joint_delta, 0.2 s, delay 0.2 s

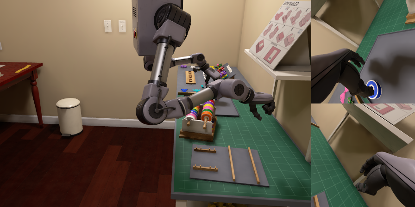R joints -27 27 134 13 -42 6, 410 -310 217, 42 0 -91, 88 25 41, 30, tips 15 24 124, 22 69 125, 5 69 126, -11 40 66, -27 38 59. L joints -5 31 106 48 -60 -43, 466 371 105, 18 11 -98, -72 70 -5, 73, tips 15 -3 124, 24 -90 125, 5 -90 126, -11 -40 66, -27 -38 59. Torso joints 521. Base. Camera -200 -1217 670, 16 91 -38, 99 -17 0

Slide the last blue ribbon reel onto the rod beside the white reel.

Rt500500501i500500500r500500499l500500500 L511466418422584398501t500501500i500500500m500500500r500500500l500500499 B500500500
